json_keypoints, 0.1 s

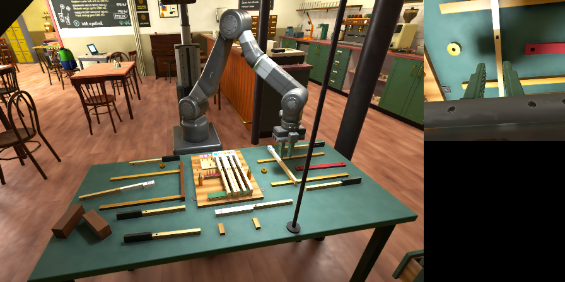R 441 330 836, 0 -1 -100, 0 100 -1, 24. Base. Camera 1131 -67 1323, -86 12 -49, 16 99 -3
{"arm": {"points": [441.6, 331.2, 955.5, 441.3, 308.1, 835.7, 441.5, 352.3, 835.4]}, "base": [0.0, 0.0, 0.000]}

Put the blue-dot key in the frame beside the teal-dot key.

{"arm": {"points": [440.6, 338.9, 943.7, 440.3, 316.5, 823.7, 440.4, 360.7, 823.6]}, "base": [0.0, 0.1, 0.000]}
